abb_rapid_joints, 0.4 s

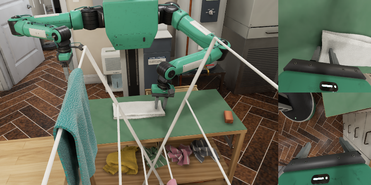R joints 90 82 -89 134 91 -91 -36, 392 -362 1008, 0 -1 -100, 100 -2 0, 100. L joints 67 33 -81 99 -106 82 64, 564 98 856, -1 -13 -99, -2 -99 13, 31. Torso joints 651. Base. Camera 1498 -81 1531, -85 7 -53, 10 99 -4
T_ROB_R: MoveAbsJ [90.0,81.5,-88.8,134.3,90.6,-91.2,-36.2], vmax, fine, tool0;
T_ROB_R: g_MoveTo 100.4;
T_ROB_L: MoveAbsJ [66.5,33.3,-80.9,99.5,-106.5,82.4,63.5], vmax, fine, tool0;
T_ROB_L: g_MoveTo 30.6;
Set_torso [651.4];
Set_base [0.0,0.0,0.0];

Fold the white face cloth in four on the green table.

T_ROB_L: MoveAbsJ [66.1,33.4,-80.5,99.6,-106.3,81.5,63.4], vmax, fine, tool0;
T_ROB_L: g_MoveTo 24.6;
